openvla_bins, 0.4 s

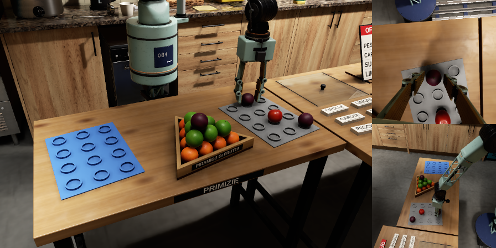R 258 -117 1216, -2 85 53, 98 -9 18, 67. Base. Camera 591, 2 -85 -53

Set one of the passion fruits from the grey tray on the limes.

128 131 130 128 128 127 71 128 128 128
